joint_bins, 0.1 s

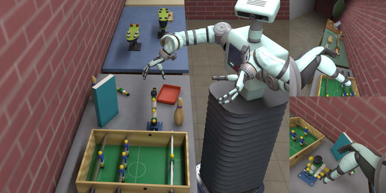R joints 75 38 -44 106 96 -134 141, 516 -73 316, 9 22 -97, 92 -38 0, 81, tips 13 -10 103, 20 89 104, 5 90 105. L joints -4 107 43 123 -140 89 -50, 441 386 534, 91 -33 -27, -25 -93 29, 81, tips 13 10 103, 18 -89 104, 3 -89 105. Torso joints 340. Base. Camera 958 1154 1185, -24 -76 -60, -95 32 -3

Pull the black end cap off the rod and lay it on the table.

131 124 124 123 128 126 129 229 128 133 128 128 124 128 128 123 128 128 128 128 128 128 128 128 255 128 128 128 128 128 128 128 128 128 128 128 128 128
